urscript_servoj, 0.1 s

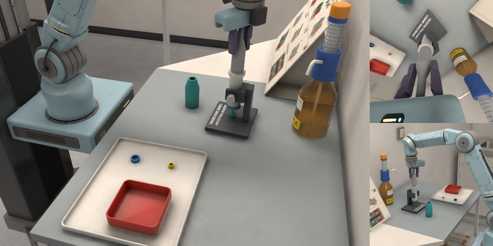R joints 8 24 6 79 -29 91 10, 585 -36 213, 1 0 -100, 62 78 0, 29. Torso joints 377. Camera 664 -800 544, -22 78 -59, 96 28 0
servoj([0.1317, 0.4241, 0.0972, 1.3829, -0.5138, 1.5883, 0.1680])
rq_move(151)
set_torso([0.377])

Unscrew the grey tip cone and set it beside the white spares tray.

servoj([0.2096, 0.4172, 0.2256, 1.4057, -0.5738, 1.5824, -0.2418])
rq_move(255)
